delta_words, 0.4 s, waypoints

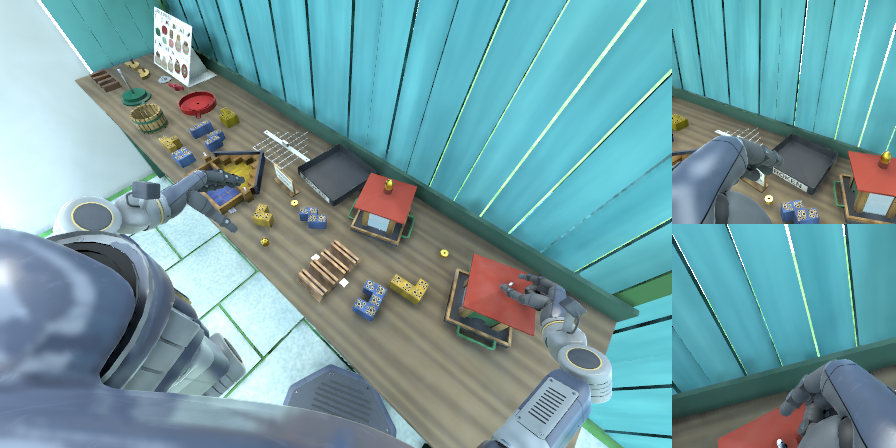R 446 628 252, -35 60 72, 90 0 44, 29, tips 15 16 125, 15 77 126, 6 43 74, -10 40 66, -22 39 60. L -215 443 357, 67 73 14, 5 14 -99, 96, tips 15 12 123, 21 -106 124, 4 -106 125, -13 -107 122, -28 -104 102. Base. Head 19 56. Camera 1650, 0 83 56, 100 0 0

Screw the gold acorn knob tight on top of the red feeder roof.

R up 37 close 1t500500500i500500500m500500500l500500500 L right 0
